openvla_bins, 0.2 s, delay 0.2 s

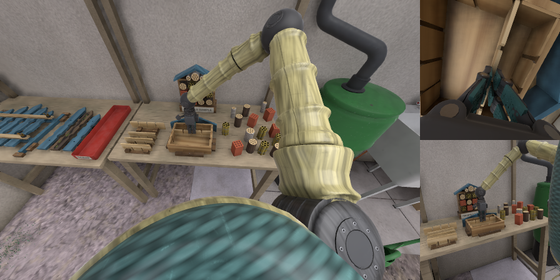R -118 -62 930, 0 65 76, 7 -76 65, 5. Head -26 49. Camera 736, 0 -65 -76

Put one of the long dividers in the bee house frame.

128 128 128 128 128 128 1 128 128
